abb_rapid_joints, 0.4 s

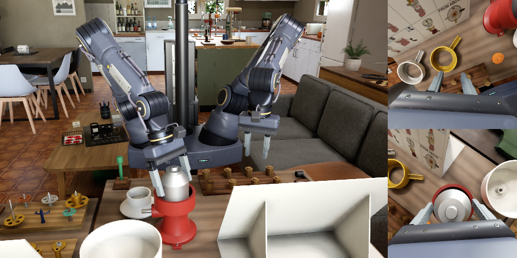R joints -3 33 17 100 -31 39 -4, 518 -74 158, 26 23 -94, 65 -76 -1, 96. L joints 13 24 32 101 -34 69 3, 441 178 202, 0 0 -100, -50 -86 0, 42. Torso joints 468. Base. Camera 1280 -121 614, -93 12 -36, 13 99 0
T_ROB_R: MoveAbsJ [-3.1,33.3,16.6,99.6,-31.0,39.3,-4.4], vmax, fine, tool0;
T_ROB_R: g_MoveTo 95.7;
T_ROB_L: MoveAbsJ [13.3,24.2,32.5,100.7,-34.4,69.2,2.9], vmax, fine, tool0;
T_ROB_L: g_MoveTo 42.2;
Set_torso [467.9];
Set_base [0.0,0.0,0.0];

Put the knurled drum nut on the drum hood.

T_ROB_R: MoveAbsJ [-3.9,27.8,19.4,93.8,-26.5,51.1,-6.8], vmax, fine, tool0;
T_ROB_R: g_MoveTo 55.7;
Set_base [0.2,0.1,0.0];
